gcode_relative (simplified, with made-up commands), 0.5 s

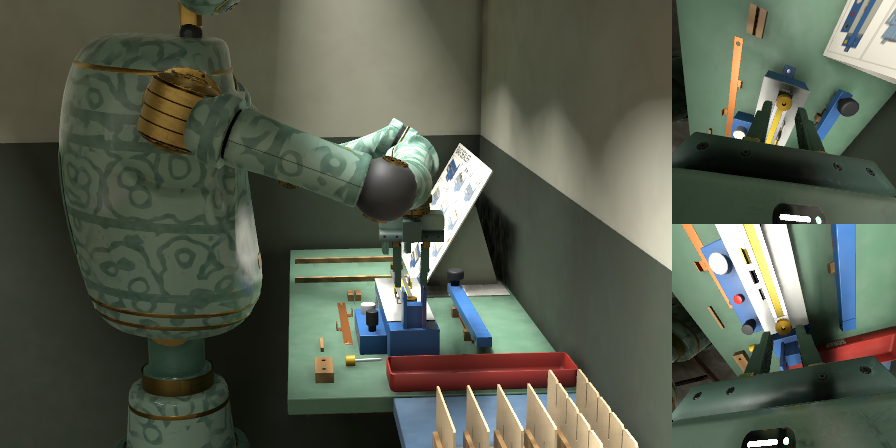R 411 2 949, -1 0 -100, 100 -9 -1, 33. L 411 240 950, 0 0 -100, 100 9 0, 33. Base. Camera 209 -1718 1425, 4 98 -21, 100 -5 -1

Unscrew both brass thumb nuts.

T1 G91 G1 X-0.8 Y-0.3 Z-11.6 A0.0 B0.1 C-0.2 S32.9
T2 G91 G1 X0.1 Y-1.0 Z-12.5 A0.0 B0.0 C4.5 S33.4
